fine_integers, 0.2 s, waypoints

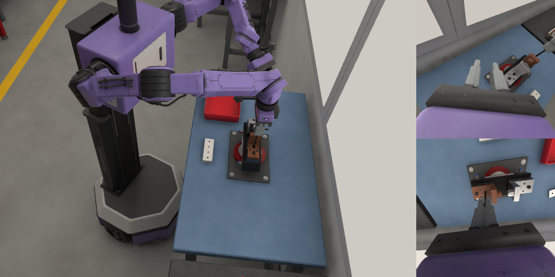R 575 -17 1071, 0 0 -100, -46 89 0, 4. L 537 205 1080, 76 -29 -58, -36 -93 0, 26. Base. Camera 761 -841 1980, -26 59 -76, 87 48 7
57524,-1673,107118,7372,-30520,41,437,53727,20550,107976,26050,-4829,13459,2564,0,0,0

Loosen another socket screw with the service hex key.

57509,-1754,107103,-2828,-31261,32,44,53728,20533,107988,26050,-4830,13455,2564,2,1,1
